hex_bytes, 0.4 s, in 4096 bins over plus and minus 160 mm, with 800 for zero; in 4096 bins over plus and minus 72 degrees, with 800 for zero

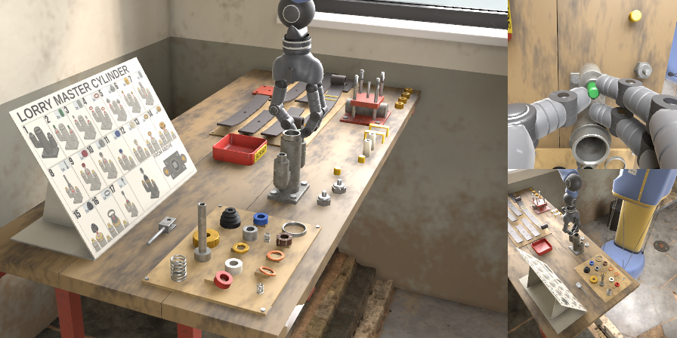R 109 498 1316, 7 100 2, 92 -5 -39, 1, tips 0 -13 176, 15 12 179, -15 8 176. Base. Camera 629, 1 41 91, 100 -2 0

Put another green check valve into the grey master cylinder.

800800800800800800F7E8007A081F80087481D800827801800800800
